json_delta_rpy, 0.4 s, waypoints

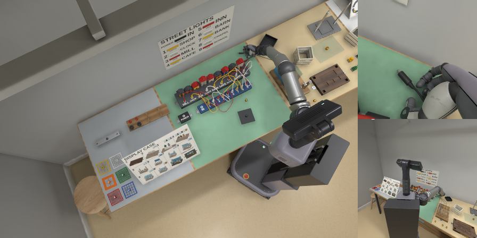R 562 -513 -2, 29 39 -87, 79 -61 0, 13, tips 15 21 90, 14 57 91, 5 36 62, -8 34 55. Base. Camera 295 443 1687, 22 -17 -96, -82 -56 -9

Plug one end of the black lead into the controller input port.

{"arm": {"position": {"x": 0.0, "y": 0.5, "z": 4.2}, "grip": 0.10, "thumb": {"thumb_x": -0.6, "thumb_y": 1.9, "thumb_z": 0.1}, "index": {"index_x": -0.1, "index_y": -0.8, "index_z": 0.8}, "middle": {"middle_x": 0.0, "middle_y": 0.0, "middle_z": -1.4}, "ring": {"ring_x": 0.0, "ring_y": 0.0, "ring_z": -0.4}}, "base": {"forward": -0.1, "left": 0.2, "turn_left": 0.0}}
